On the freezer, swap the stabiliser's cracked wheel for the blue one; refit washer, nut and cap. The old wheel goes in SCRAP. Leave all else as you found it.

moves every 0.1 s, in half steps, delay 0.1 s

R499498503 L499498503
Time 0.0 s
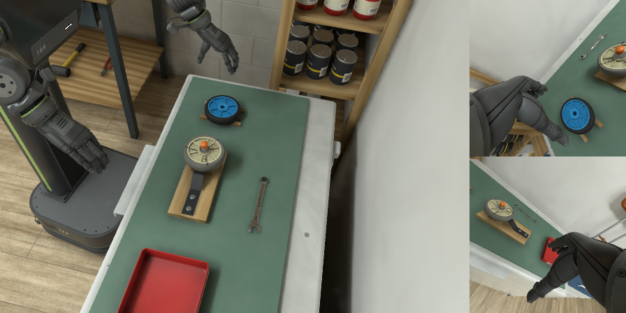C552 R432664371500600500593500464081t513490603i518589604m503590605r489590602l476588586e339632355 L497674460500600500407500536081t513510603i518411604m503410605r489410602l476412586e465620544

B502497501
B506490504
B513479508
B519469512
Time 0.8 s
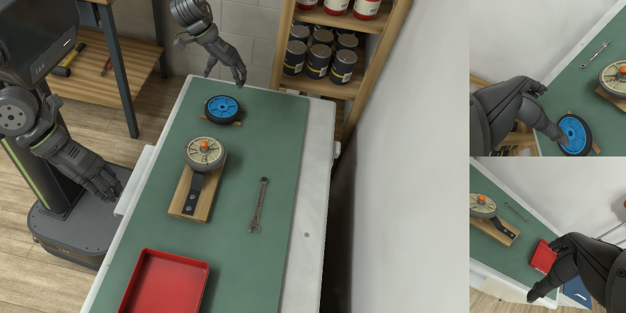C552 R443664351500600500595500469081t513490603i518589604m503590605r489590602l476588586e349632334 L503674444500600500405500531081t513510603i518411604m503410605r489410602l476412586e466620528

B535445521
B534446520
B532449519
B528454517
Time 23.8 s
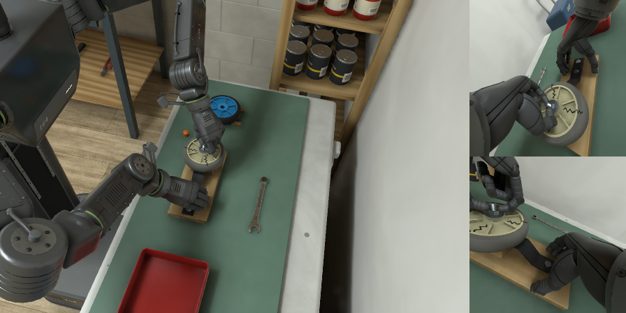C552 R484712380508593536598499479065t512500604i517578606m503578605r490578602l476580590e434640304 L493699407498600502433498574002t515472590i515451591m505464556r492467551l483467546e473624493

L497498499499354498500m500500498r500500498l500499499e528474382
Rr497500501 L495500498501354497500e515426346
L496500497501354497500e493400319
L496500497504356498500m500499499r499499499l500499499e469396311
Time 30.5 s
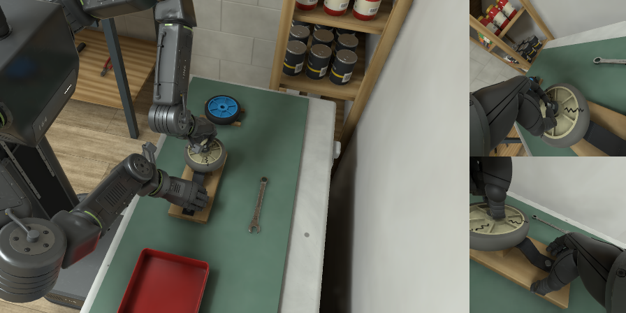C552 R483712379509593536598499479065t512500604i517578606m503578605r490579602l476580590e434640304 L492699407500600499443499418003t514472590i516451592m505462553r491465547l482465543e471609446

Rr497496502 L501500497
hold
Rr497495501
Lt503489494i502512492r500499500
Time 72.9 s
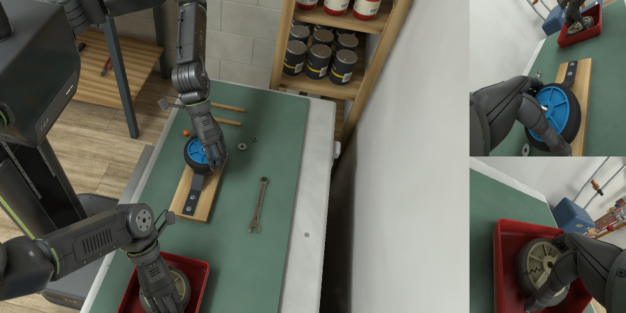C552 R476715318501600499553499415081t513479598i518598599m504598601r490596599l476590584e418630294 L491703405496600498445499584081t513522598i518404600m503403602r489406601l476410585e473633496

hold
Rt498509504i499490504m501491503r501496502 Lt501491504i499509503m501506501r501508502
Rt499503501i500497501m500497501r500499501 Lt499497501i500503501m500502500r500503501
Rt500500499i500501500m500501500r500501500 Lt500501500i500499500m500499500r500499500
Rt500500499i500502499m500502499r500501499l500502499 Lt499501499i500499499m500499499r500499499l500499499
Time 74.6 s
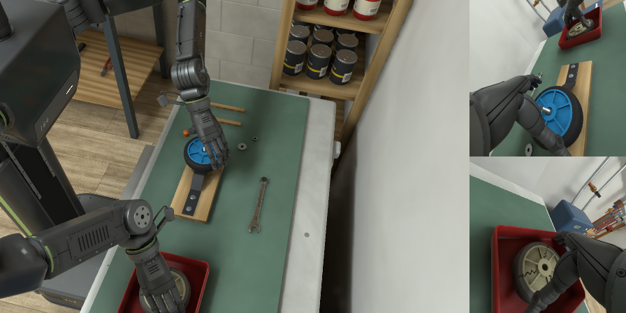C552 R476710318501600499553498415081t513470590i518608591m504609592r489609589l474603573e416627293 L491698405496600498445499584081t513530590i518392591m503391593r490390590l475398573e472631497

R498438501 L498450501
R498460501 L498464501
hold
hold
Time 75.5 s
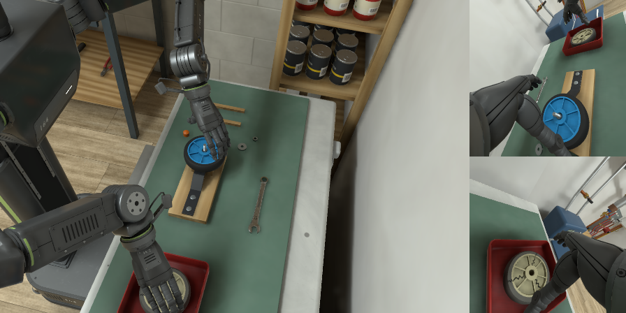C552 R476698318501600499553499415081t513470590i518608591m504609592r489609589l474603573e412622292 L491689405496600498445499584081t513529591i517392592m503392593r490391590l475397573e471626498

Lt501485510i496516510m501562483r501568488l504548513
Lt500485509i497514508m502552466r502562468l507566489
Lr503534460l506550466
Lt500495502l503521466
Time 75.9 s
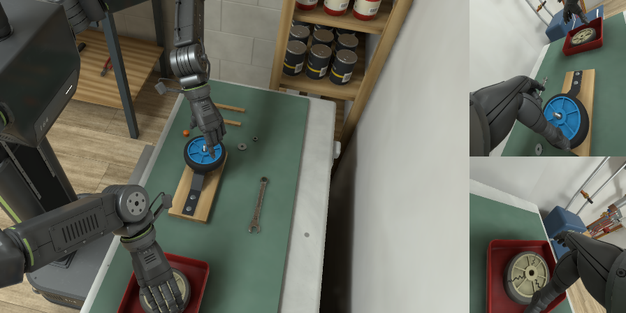C552 R476698318501600499553499415081t513470590i518608591m504609592r489609589l474603573e412622292 L491689405496600498445499584068t513514602i513408603m505459572r491463573l480458577e471626498

Lm500502495
Lm500501498r500500497
R500498513502496499500t500505505i500495504m500495505r500494504l502495505 L506500508t500492501i500505502l501500498
R502498537505488496500t500510508i500490508m500489508r500489508l502490510 L523502520499502498500t500488497i500510499
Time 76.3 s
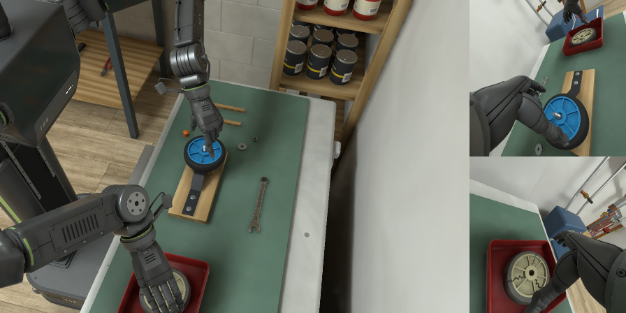C552 R476698318501600499553499415081t513470590i518608591m504609593r489609589l475603573e412622292 L491689405496600498445499584061t513510603i513411604m505463563r492466556l482467551e471626498

R505500566508478494500t500511508i500489508m500488509r500488509l501489510 L542506536t500485491i500511496
R509500593512470492500t500508505i500488508m500487508r500489508l500489508 L559508549498504496500t500487487i500511489e486506527
R512500612515464490500t500506503i500488507m500487506r500488506l500491506 L570510557498504496500t500489490i500511488
R512498623517460490500t500504502i500487505m500487503r500487503l501490506e543492524 L577512563498504496500t499494495i500510492
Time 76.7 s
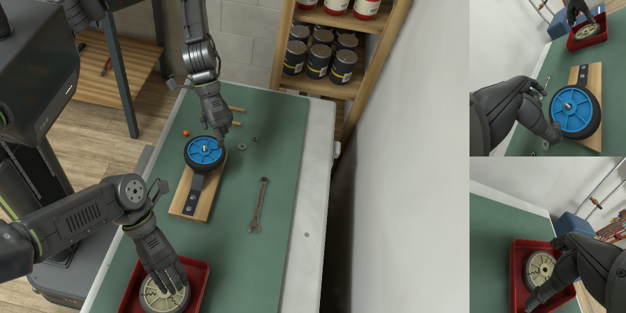C552 R478698330505600504563500423081t513482599i518595601m504594603r489595600l476589585e414622293 L498690410497600498447500585034t513492594i513427597m505463562r492466556l482467550e469627501

R513500625520458490500t500505503i500487503m500488501r500488501e547496528 L579516562498504496500t500497498i500503496
R513500625520458490500t500507503i500491501m500495500r500494500l500497501e548498530 L575524559497504495500t500497499i500502499
R513500625520458490500t500508503i500495500m500495500r500494500l500498501e551506533 L568536554499506494500i500502499
R513500625519458489500t500511502e552510535 L555552545499506494500t500494499i501507499m500500498r500500498l500500498
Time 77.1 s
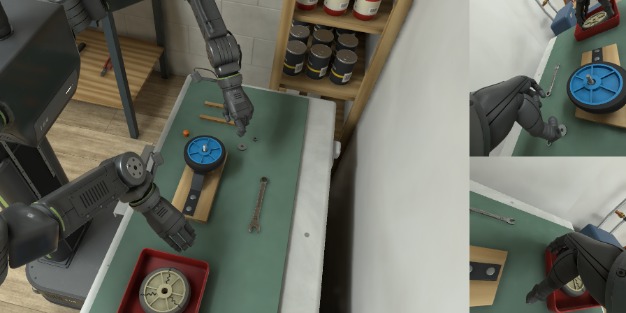C552 R480698351508598516580504440079t513489603i518580605m504582605r489582602l477581589e422621298 L512694420499600496449502586026t513486591i513434591m505463562r492466556l482467550e467630505

R512504625519456489500t500509501i500499500e552516535 L540568532499506494500t500501500i500501500m500500499r500500499l500500499
R512510623521456488500t500507500e550524536 L522582518t501496499i501505499m500500499r500500499l500500499
R510524604521458488500t500503501i500498500m500499500 L509582509498504496500t500502501i500498501m500500501r500500501l500500501
R508542572520462490500t500510501i500494500m500497500 L499572503t500501500
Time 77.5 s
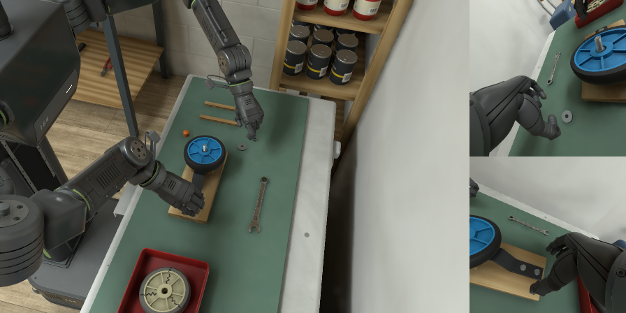C552 R483699370508596527591503460067t513499604i518578605m504579605r489578602l477580590e431623304 L519704425501600496452504588021t513484590i514437591m505463561r492466554l482467549e468636506

R503544539514470493500t500501500i500501500m499500500e506556495 L496552502498502496500
R500532513i500502500 L496528500t500501500
Rm500501500 L497510499
hold
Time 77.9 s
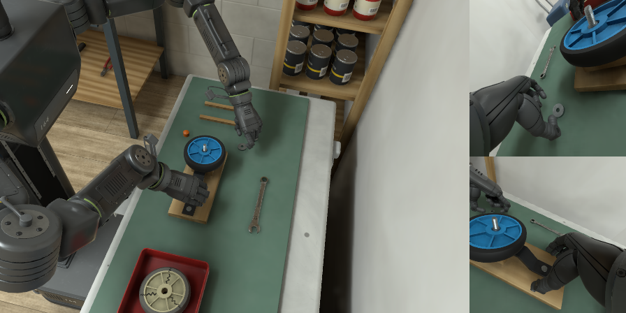C552 R484706379506593537597502478063t513502605i518577605m503578605r489578602l477580590e434631305 L519714426503600495453506588023t513485590i514436592m505463562r492466555l482467550e468641505

hold
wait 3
L496498497
hold
L496498497
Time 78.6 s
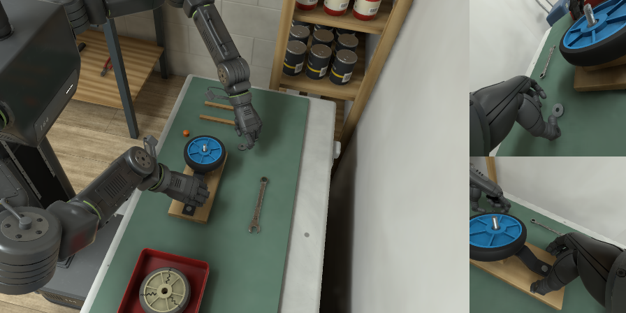C552 R484706379506593537598502478065t513501605i518578605m504578605r489578602l477580590e434632305 L519714426503600495453506588023t513485590i514436592m505463562r492466555l482467550e468641505

hold
hold
hold
R496516502 L496514500
R496532502e505534502 L495530498
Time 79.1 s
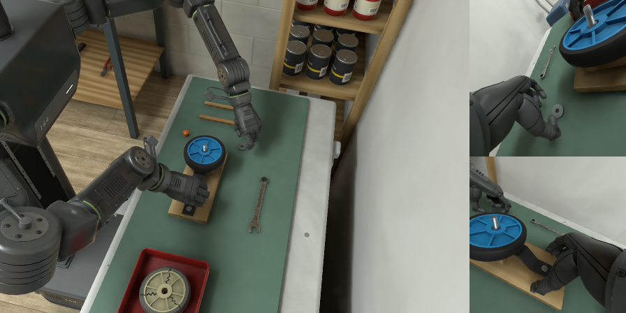C552 R484706379506593537598502478065t513501605i518578605m504578605r489578602l477580590e434632305 L519714426503600495453506588023t513485590i514436592m505463562r492466555l482467550e469641504

R496540502e500550496 L495538498
R497536499 L497534499e507514488
R497524499 Le507508488
R496512500 L498506501
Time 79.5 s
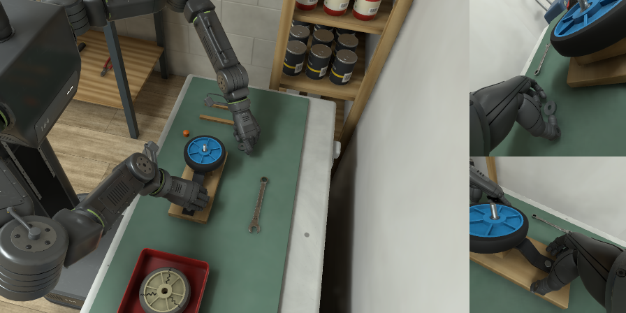C552 R484712379507593537598501478065t513501605i518578605m504578605r490578601l477580590e434639304 L519720425503600495453506588023t513485590i514436592m505463562r492466555l482467550e469644503

Rr499501501
L499502498
Rr498500502
hold
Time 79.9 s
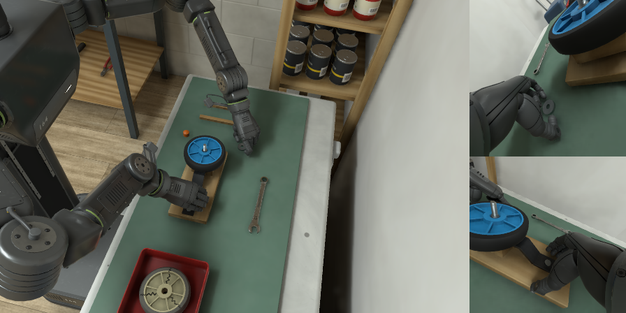C552 R483712379508593536598500478065t513501605i518578605m504578605r491579601l477580590e434639304 L518721425503600495453506588023t513485590i514436592m505463562r492466555l482467550e470644503

Lt500495500i500505500
Rr497500502
Lt501496500i501505500
Li501505500
Rr496501501 Lt501498500i501505500
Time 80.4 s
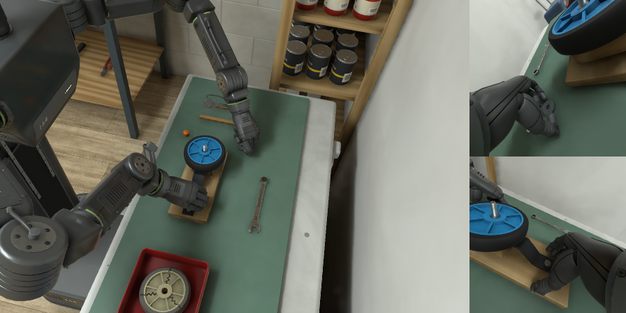C552 R484712379508593536598500478065t513501605i518578605m504578605r491578602l477580590e434639304 L518721425503600495453506588017t514481590i514441592m505463562r492466555l482467550e470644502

Lt500498500i500505500
Lt500497500i500505500
Lt500499500i500501500
Rr496501501 Lt500498499i501503498l500500499
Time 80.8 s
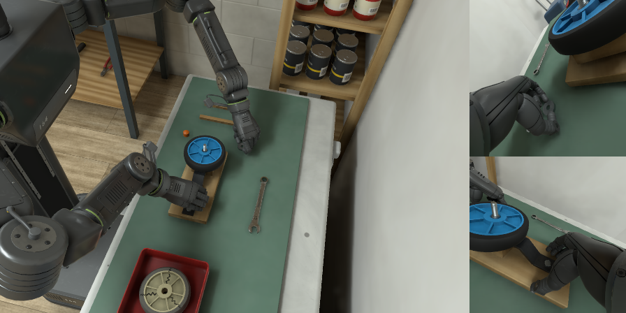C552 R484712379508593536598500478065t513501605i518578605m504578605r490578602l477580590e434639304 L518721425503600495453506588012t514479591i514446592m505463562r492466555l482467550e470644502

Lt500497498i501504497m500500498r500500498l500500498
L500494500t501496499i501506498m500500497
L500484500t500496499r500500497l501500498
L500468500t500495498i501507497m500500497l501500498
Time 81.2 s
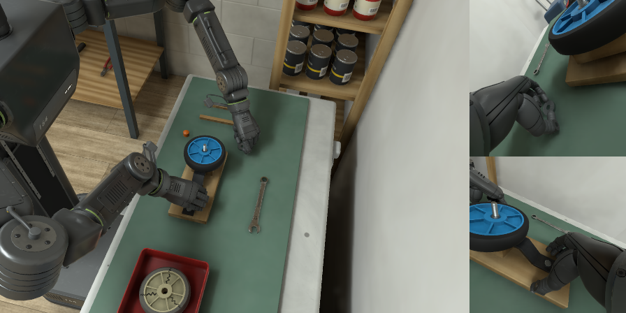C552 R484712380508593536598500478065t513501605i518578605m504578605r490578602l477580590e434639305 L518721425503600495453506588011t515478591i515446592m505463560r492466554l482467549e470644502

L499450498t500493497i501508497r500500498
Rr496501500 L499428498
L499404498501500502500t500492496i501509496m500500497r500500498l500500498
L489390492t500491496i502510495r500500498
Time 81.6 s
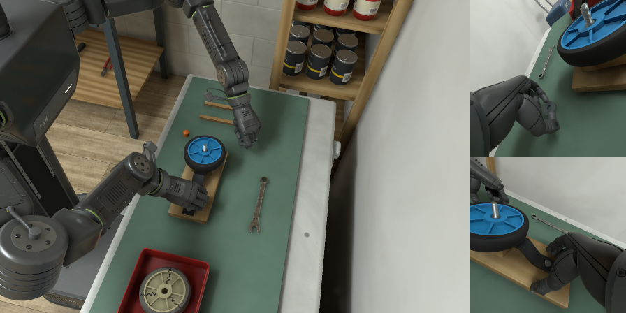C552 R484712380508593536598500478065t513501605i518578605m504578605r490578602l477580590e434639304 L518713425503600495453506588011t515478591i515446592m505463558r492467552l482467547e469641504

L473390480e488446512
L449410463i502511495m500500498r500499498l500499498
L427442444
Rr496501502 L409468431
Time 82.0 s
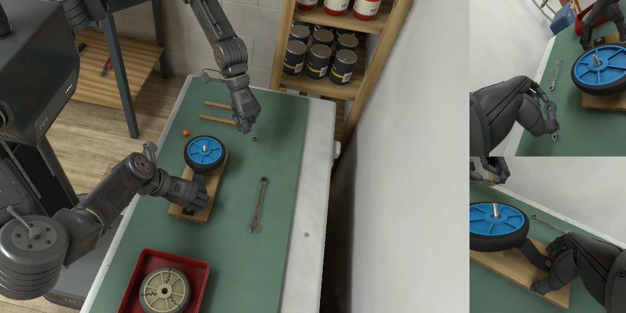C552 R484712380508593536598500478065t513501605i518578605m504578605r489579601l477580590e434639305 L515696423503600495453506588011t515478591i515446592m505463555r492466549l482467545e467632507

L401484423m500499499r500499499l500499499
L408490429
L423494442
L447496459
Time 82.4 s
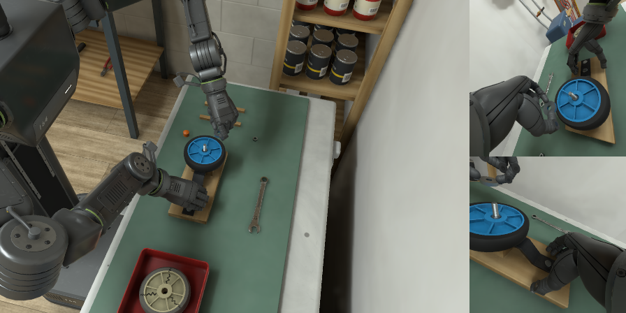C552 R483712380508593536598500478065t513501605i518578605m504578605r489579602l477580590e434639305 L499691411503600496453505588011t515478591i514446593m505462553r492465548l482465543e468628503

L471498476r499499499
L489500490
hold
hold
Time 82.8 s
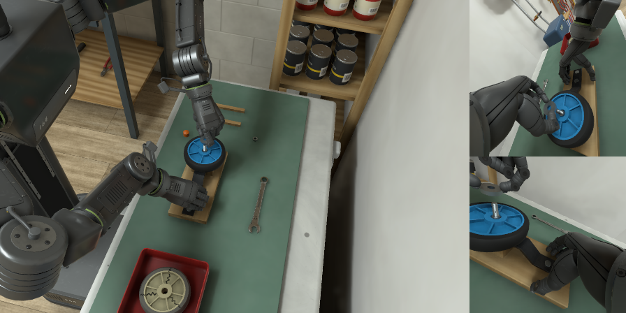C552 R484712380508593536598500478065t513501605i518578605m504578605r489578602l477580590e434639305 L493691406502600495453505588011t515478591i514446593m505462553r492465547l482465543e470628500

hold
hold
Rr496502500
L502500499
Le500494500
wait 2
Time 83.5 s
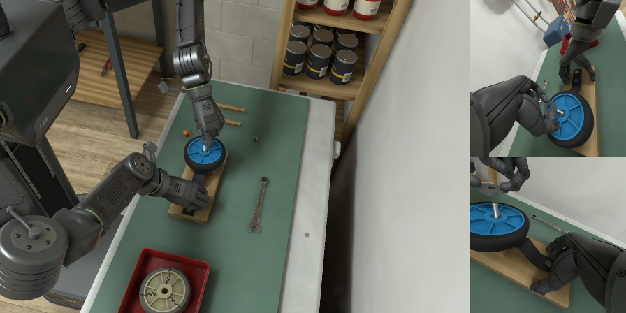C552 R484712380508593536598500478065t513501605i518578605m504578605r489579602l477580590e434639305 L493691406502600495453505588011t515478591i514446593m505462553r491464547l482465543e470628500

hold
L499514498
L498524496502500499500
Rr496501501 L498528496
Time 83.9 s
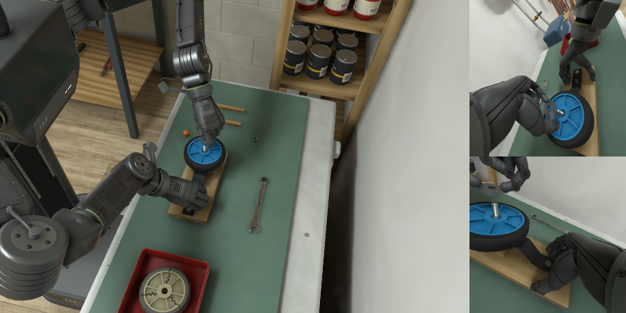C552 R483712380508593536598500478065t513501605i518578605m504578605r489579602l477580590e434639305 L493691406502600495453505588011t515478591i514446593m505462553r491464547l482465543e470628500

L500524496
L501524497
L499524498
Rr496501502 L500526500
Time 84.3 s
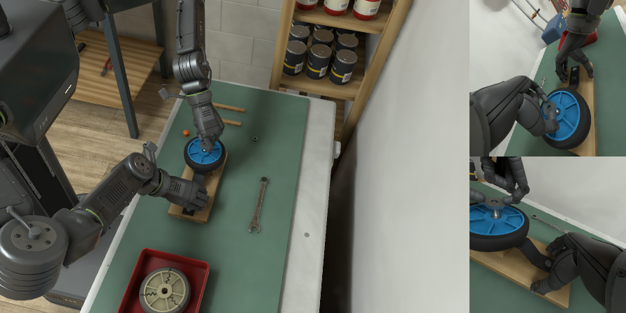C552 R484712380508593536598500478065t513501605i518578605m504578605r489579602l477580590e434639305 L492696405502600496453505588011t515478591i515446593m505462553r491464547l482465543e471631499

L500528500
L500520500
hold
L499504498
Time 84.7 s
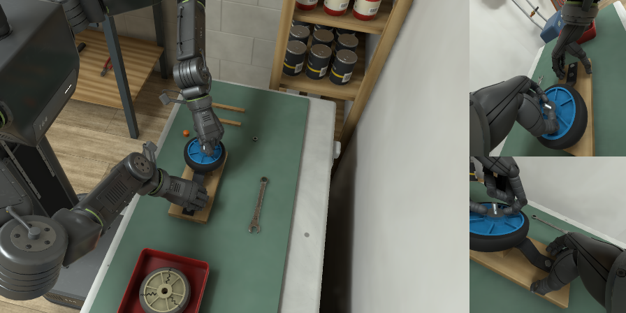C552 R483712380508593536598500478065t513501605i518578605m504578605r489579603l477580590e434639305 L493700406503600496453505588011t515478591i514446593m505462553r491464547l482465543e472634498

hold
Rr496502500
hold
Lt499495498i501506498
Lt500500501i500501500
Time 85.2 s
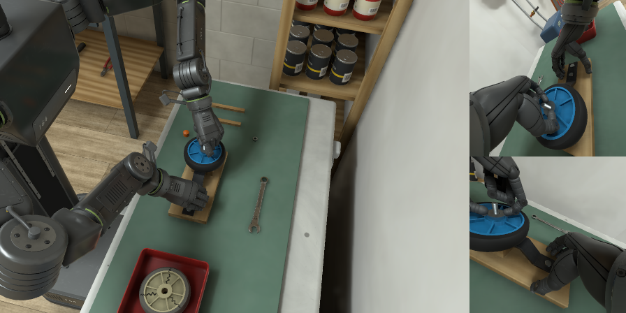C552 R483712380508593536598500478065t513501605i518578605m504578605r489579602l477580590e434639305 L493700405503600496453505588011t515478591i514446593m505462553r491464547l482465543e472634498

Rr496501501 Lt500501500i500499500
Lt500502500i500498500
Lt500503500i500497500
Lt500504500i500497500
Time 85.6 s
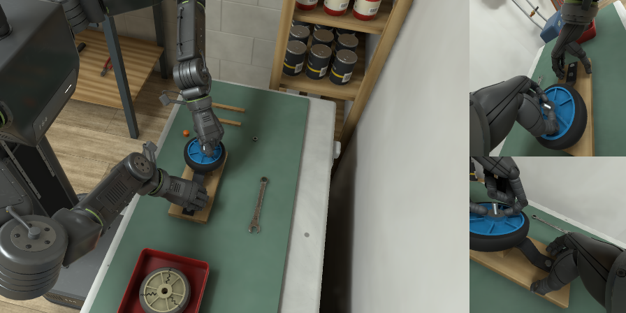C552 R483712380508593536598500478065t513501605i518578605m504578605r489579602l477580590e434639305 L492700405503600496453505588013t514479591i514445593m505462553r491464547l482465543e472634498

L500486500500498500500t499505499i499494499m500501503r500500502l500500502
L503462501t499502499i499496499m500501506r500501503l500501503e496472500
L521450516500494500500t500499500m500501506r500501506l501502505
L552456539501490502500t500498500m500500505r500501505
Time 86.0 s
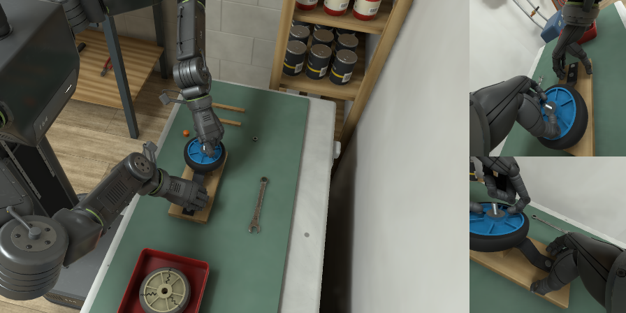C552 R484712380508593536598500478065t513501605i518578605m504578605r489578602l477580590e434639305 L493698406503600496453505588020t514484590i514440592m505463556r491465549l481466544e471632499

L580472561503486501500m500500504r500500503l500500503
L598488575503486501500r500500502l500500501
L603498581503486501500l500500502
L606504582503486501500
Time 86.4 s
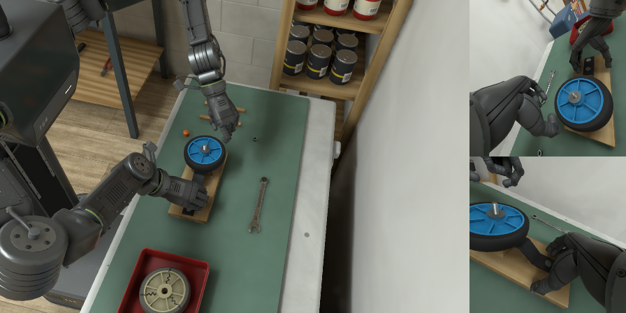C552 R483712380508593536598500478065t513501605i518578605m504578605r489579602l477580590e434639304 L502693412502600497448504585018t514482590i514439592m505464561r491466553l482467549e468629503

L605514580503486501500r500500501e497512508
L599530577503484501500
L580558561503484501500r500501501
L550590538503484501500
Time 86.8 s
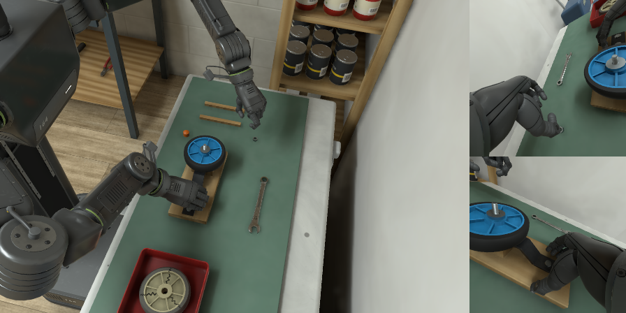C552 R484712380508593536598500478065t513501605i518578605m504578605r489579602l477580590e434639304 L522695428501600498440502580018t514482590i514439592m505464562r491466555l482467550e467631506

Rr497501500 L524606517504486500500
L507602505504488500500e518534473
L500576500502492499500
L499542498
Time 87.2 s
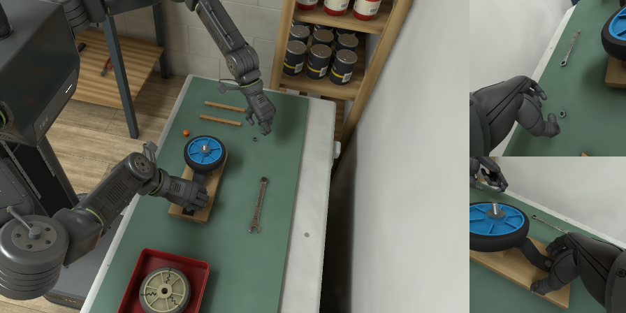C552 R484712380508593536598500478065t513501605i518578605m504578605r489579602l477580590e434639305 L528711433500600500433500575018t514482590i514439592m505464562r491466556l482467550e469638503

L496518497500498500500
L498504496
Rr497502502
hold
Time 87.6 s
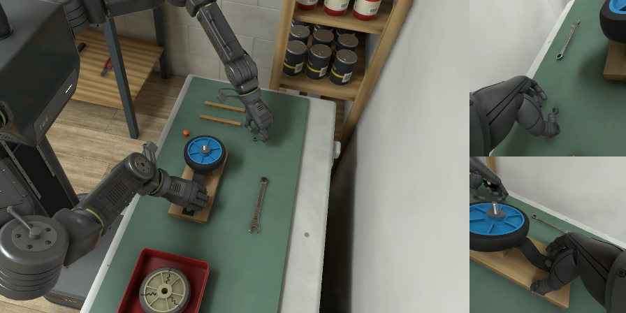C552 R484712380508593536598500478065t513501605i518578605m504578605r489579601l477580590e434639305 L528716433500600500432500573018t514482590i514439592m505464562r491467556l482467550e470639502

L500500500500498500500t500498500i500503500
L501508502500492500500i500503499
Rr496501501 L500518504502486499500i500502500
L499528503502486499500t500498499i500502499
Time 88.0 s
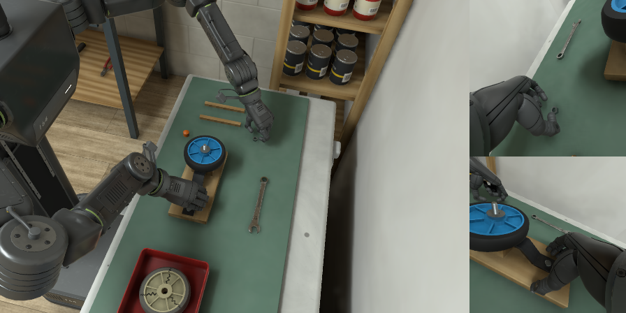C552 R483712380508593536598500478065t513501605i518578605m504578605r490579602l477580590e434639304 L528717433500600500430500571015t514480590i514442591m505464562r491467556l482467550e470639502

L499530503t501495498i501505498m500500498r500500498l501500498
L500522500t500501500i500501500m500500501r500499500l501500500
Lt500501501i500498501m500500501
L499504498r500500501l500500501
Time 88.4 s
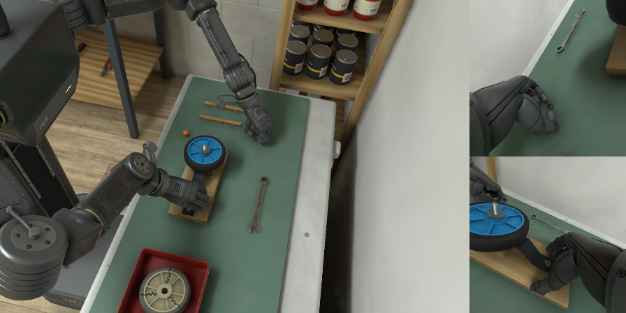C552 R484712380508593536598500478065t513501605i518578605m504578605r490579602l477580590e434639304 L528721434500600500426500568012t514478590i515444591m505464562r491466555l482467550e471642501

Rr496502500
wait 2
Lt500495500i500504500
hold
Li500505500
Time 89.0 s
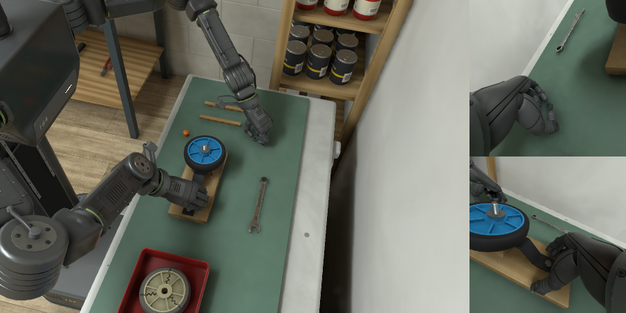C552 R484712380508593536598500478065t513501605i518578605m504578605r489579602l477580590e434639305 L528721434500600500427500568013t514478591i514443591m505464563r491466556l482467550e471642501

Rr496501501 Li500504500
Lt500499500i500504500
Lt500499500i500505500
Lt500498500
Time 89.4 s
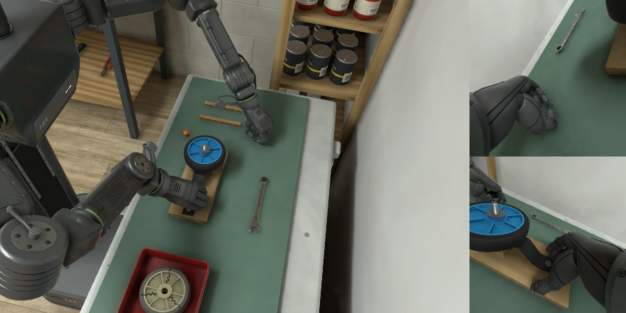C552 R484712380508593536598500478065t513501605i518578605m504578605r489579602l477580590e434639305 L528721434500600501427500568005t514474591i515448591m505464563r491466556l482467550e471642501

Lt500497500i500505500
Lt500499499i500501499
Lt501496497i501504497m500500498r500500498l500500498
Lt501493496i501507496m500500497
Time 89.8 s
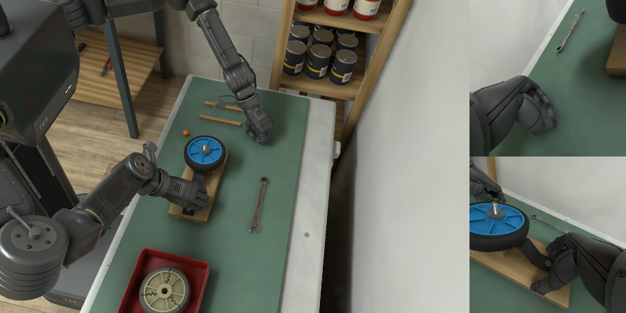C552 R484712380508593536598500478065t513501605i518578605m504578605r489579602l477580590e434639305 L528721434500600501427500568004t514473591i515450592m505464562r492466556l482467550e471642501

Lr500500497l501500498
L499494498t501492497i501508497m500500497l501499498
Rr497501502 L499484498r500500498
L499466498500490500500m500500497r500500498l500500498
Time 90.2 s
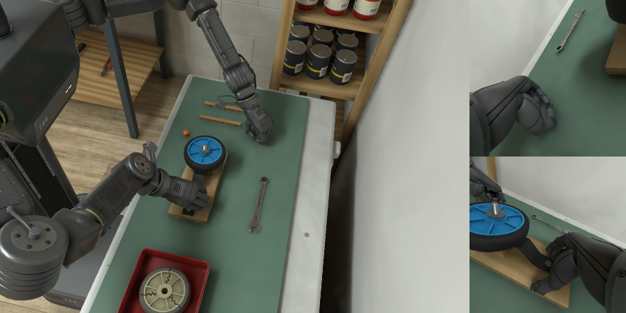C552 R484712380508593536598500478065t513501605i518578605m504578605r489579602l477580590e434639305 L528721434500600501427500568003t514473590i515451591m505463559r492466553l482467547e471642501

L499446498500470500500i502508496r500500498l500500498
L500430500500448500500e494470510
L500420500500434500500m500500497r500500498l500500498
L499416498500428500500
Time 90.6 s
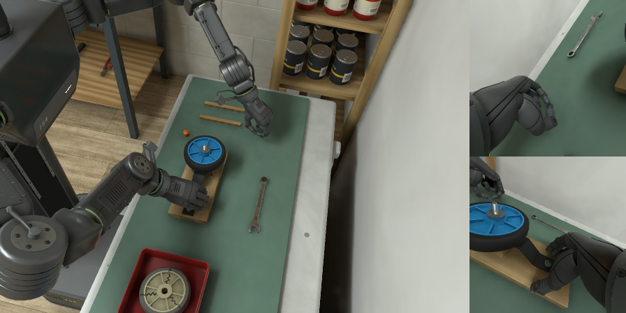C552 R483712380509593536598499478065t513501605i518578605m504578605r490579603l477580590e434639304 L528712434500600501415499553003t514473590i516451592m505463556r492466550l482466545e470639503

Rr496501500 L498416496500426500500
L491424491500426500500m500499498r500499498l500499499
L481436483502426499500e518470460
L466452472502426499500e523458442
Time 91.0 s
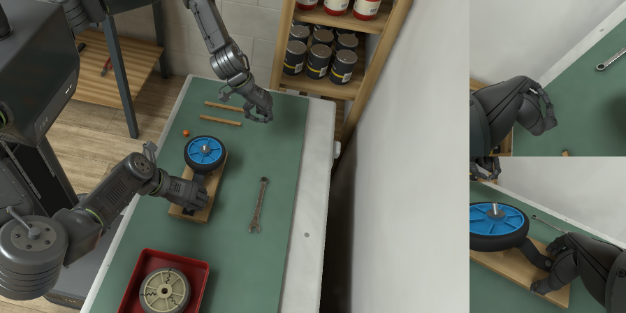C552 R484712380508593536598500478065t513501605i518578605m504578605r489579602l477580590e434639304 L528698433500600500401500512003t514473590i517451592m505463553r492466548l482466544e470634501

L452468461502426499500e526442421
L441484455500424500500e526430401
L435492452501424502500e521426386
Rr497501501 L431496449501424502500e511416366
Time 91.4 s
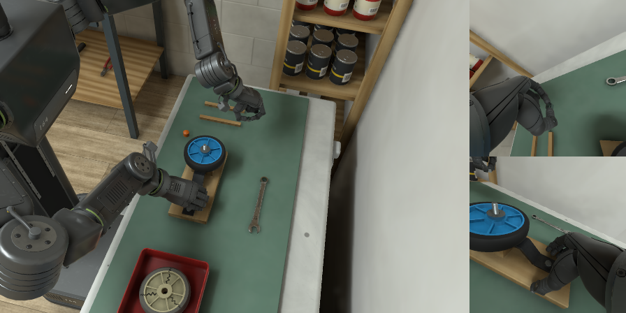C552 R484712380508593536598500478065t513501605i518578605m504578605r489579602l477580590e434639305 L520693427500600499405500469003t514473590i517451592m505462552r492466548l482466543e474625490

L430498447503426501500e498414352
L430498447503426501500e485420349
L429496450503424501500e474434355
L428496448501424502500e467448363
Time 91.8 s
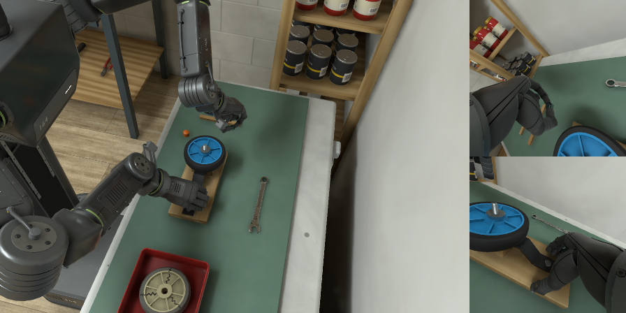C552 R484712379508593536598500478065t513501605i518578605m504578605r490579602l477580590e434639305 L508693418500600500427500432003t514473590i517451592m505462552r492466548l482466543e474611468

L428498448501424502500e462462370
L431498449501428502500e459472382
Rr496501501 L437500453501434502500e460482399
L451498463499448503500e466488425
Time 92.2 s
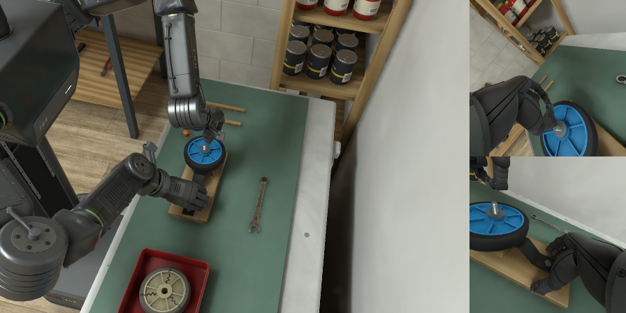C552 R483712379508593536598500478065t513501605i518578605m504578605r490579602l477580590e434639305 L496692410501600500462501407003t514473590i517451592m505462552r492466548l482466543e468603446

L472500478e479496457
Le491500482
hold
hold
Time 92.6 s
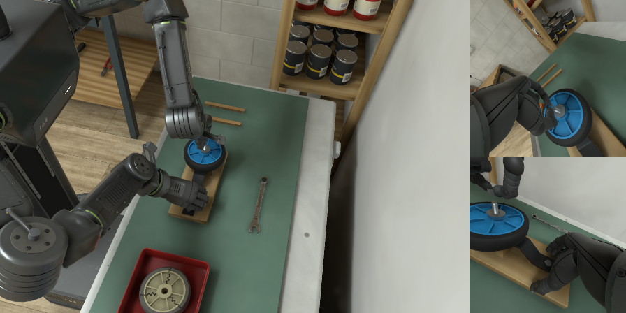C552 R483712379508593536598500478065t513501605i518578605m504578605r490579602l477580590e434639305 L492692406500600500479500402003t514473590i517451592m505462552r492466548l482466543e464602437

Rr495501501 L498500501500500500500
hold
L498506501
L500514500e509514500
L500522500t502492497i500508495r500499499l500499499e513520500
